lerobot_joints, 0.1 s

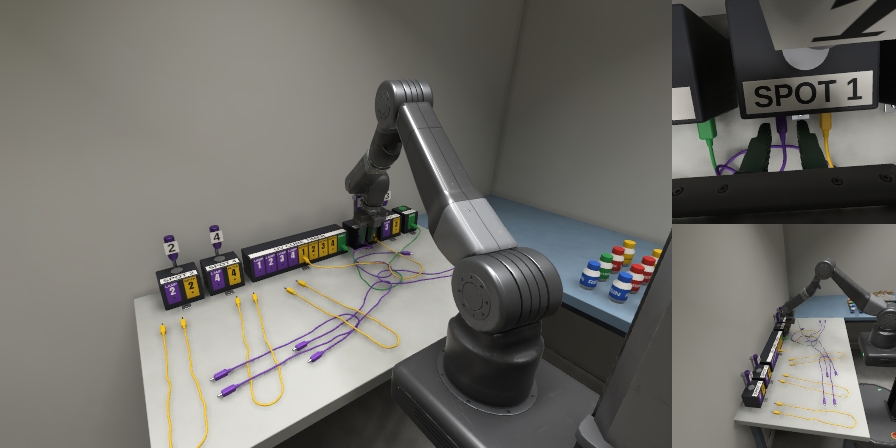R joints 13 61 65 4 42 -16, 686 -202 51, 20 0 -98, 0 -100 0, 27. Torso joints 495. Base. Camera -173 452 585, 78 -48 -40, -53 -85 -2
{"j1.pos": 13.1, "j2.pos": 60.9, "j3.pos": 65.3, "j4.pos": 4.1, "j5.pos": 42.4, "j6.pos": -16.1, "grip.pos": 24, "t1.pos": 495.4, "forward.pos": 0.0, "left.pos": 0.0, "turn_left.pos": 0.0}

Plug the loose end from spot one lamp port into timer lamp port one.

{"j1.pos": 14.0, "j2.pos": 58.1, "j3.pos": 68.4, "j4.pos": 2.7, "j5.pos": 42.0, "j6.pos": -10.0, "grip.pos": 24, "t1.pos": 495.4, "forward.pos": 0.1, "left.pos": 0.1, "turn_left.pos": 0.0}
